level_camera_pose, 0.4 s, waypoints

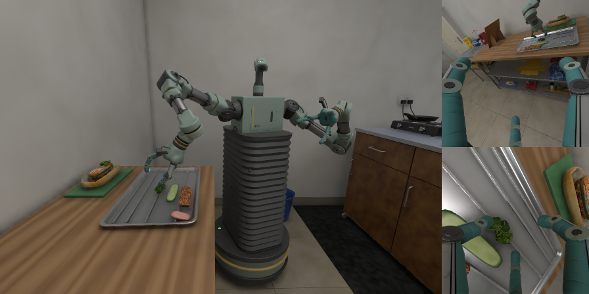R -244 317 783, -57 82 -1, -42 -29 86, 79, tips 0 -47 146, 41 24 146, -41 24 147. L 423 133 950, -80 27 -54, -58 -12 80, 142, tips 0 82 147, 71 -41 147, -71 -41 147. Base. Camera 389, 0 24 97, 100 -1 0
R439579446443582499458471586079t500500500i500500500m500500500 L606533488420527446442488580142t500500500i500500500m500500500 B500500500

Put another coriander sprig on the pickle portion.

R437587447435576501464468587081t500499500i501500500m499500500 L606533487420527446442488580142
